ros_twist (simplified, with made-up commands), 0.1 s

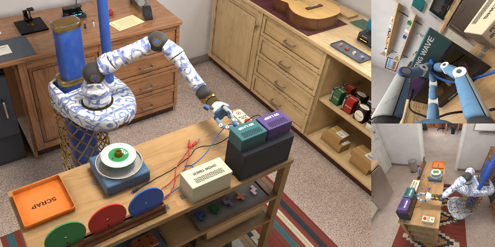R 678 313 175, 98 -18 -5, -5 1 -100, 5, tips 0 -11 147, 9 5 146, -9 5 146. Base. Camera 1575 -841 1385, -55 53 -64, 66 75 5

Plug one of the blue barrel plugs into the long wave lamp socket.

twist: {linear: {x: 0.000, y: 0.000, z: 0.000}, angular: {x: 0.00, y: 0.00, z: 0.00}}
gripper: {position: 0.000}
thumb: {thumb_x: 0.000, thumb_y: 0.000, thumb_z: 0.000}
index: {index_x: 0.000, index_y: 0.000, index_z: 0.000}
middle: {middle_x: 0.005, middle_y: -0.010, middle_z: -0.008}
cmd_vel: {linear: {x: 0.000, y: 0.000}, angular: {z: 0.00}}
